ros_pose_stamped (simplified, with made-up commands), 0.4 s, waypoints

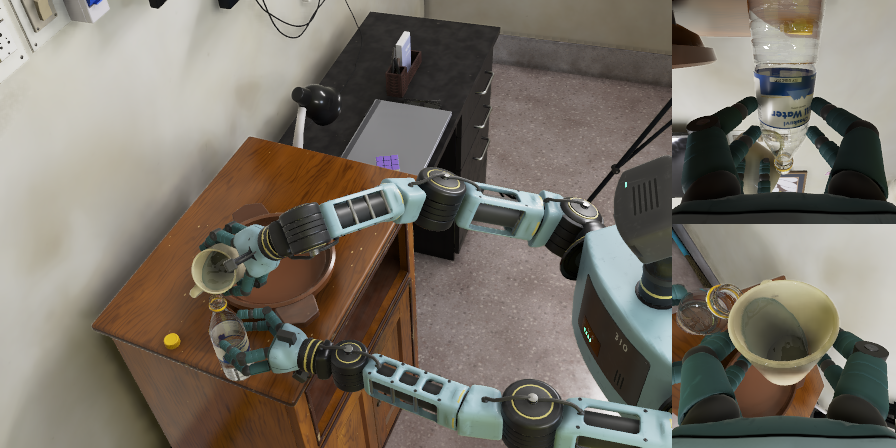R 720 -288 1175, 65 -44 -62, 21 -67 71, 68, tips 19 -42 131, 19 43 131, -19 42 131, -19 -42 131. L 732 -218 1060, 81 -59 -3, 59 81 0, 52, tips 19 34 131, 19 -34 131, -19 -35 131, -19 34 131. Camera 650 611 2122, -11 -70 -71, -96 25 -10
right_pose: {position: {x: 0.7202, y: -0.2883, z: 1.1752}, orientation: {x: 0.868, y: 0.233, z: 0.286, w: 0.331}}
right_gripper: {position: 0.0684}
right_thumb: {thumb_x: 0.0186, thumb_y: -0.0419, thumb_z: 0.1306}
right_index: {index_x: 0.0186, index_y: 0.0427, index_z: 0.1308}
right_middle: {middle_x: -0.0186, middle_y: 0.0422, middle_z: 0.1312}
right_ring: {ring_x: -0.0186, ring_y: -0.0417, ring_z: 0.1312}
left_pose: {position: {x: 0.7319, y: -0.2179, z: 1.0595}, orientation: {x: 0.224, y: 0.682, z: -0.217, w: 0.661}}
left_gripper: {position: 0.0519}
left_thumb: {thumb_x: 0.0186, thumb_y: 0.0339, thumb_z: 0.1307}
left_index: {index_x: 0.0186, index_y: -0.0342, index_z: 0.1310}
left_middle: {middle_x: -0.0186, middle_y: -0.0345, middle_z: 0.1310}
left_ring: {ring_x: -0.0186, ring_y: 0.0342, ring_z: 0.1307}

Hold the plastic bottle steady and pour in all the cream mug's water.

right_pose: {position: {x: 0.7234, y: -0.2875, z: 1.1825}, orientation: {x: 0.844, y: 0.283, z: 0.261, w: 0.372}}
right_gripper: {position: 0.0538}
right_thumb: {thumb_x: 0.0185, thumb_y: -0.0196, thumb_z: 0.1274}
right_index: {index_x: 0.0186, index_y: 0.0073, index_z: 0.1238}
right_middle: {middle_x: -0.0186, middle_y: 0.0079, middle_z: 0.1243}
right_ring: {ring_x: -0.0186, ring_y: -0.0083, ring_z: 0.1243}
left_pose: {position: {x: 0.7316, y: -0.2177, z: 1.0598}, orientation: {x: 0.224, y: 0.682, z: -0.217, w: 0.661}}
left_gripper: {position: 0.0374}
left_thumb: {thumb_x: 0.0186, thumb_y: 0.0321, thumb_z: 0.1304}
left_index: {index_x: 0.0186, index_y: -0.0313, index_z: 0.1308}
left_middle: {middle_x: -0.0186, middle_y: -0.0313, middle_z: 0.1307}
left_ring: {ring_x: -0.0186, ring_y: 0.0314, ring_z: 0.1304}
